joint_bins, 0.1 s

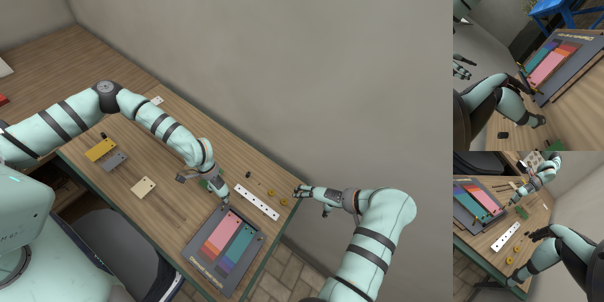R joints 75 68 -46 55 160 -121 -40, 554 -383 1025, 0 0 -100, 0 100 0, 81, tips 13 -10 103, 18 89 104, 3 90 105. L joints 97 25 -84 91 106 -48 6, 427 -142 924, 2 -1 -100, 0 100 -1, 35, tips 13 -6 105, 13 -70 105, 6 -37 62. Torso joints 225. Base. Camera 220 -240 1599, 47 24 -85, 61 -79 11

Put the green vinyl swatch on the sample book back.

128 128 128 128 128 128 128 255 128 128 128 128 128 128 128 128 128 123 135 132 125 136 123 115 103 128 129 128 128 124 128 129 128 129 128 128 128 128
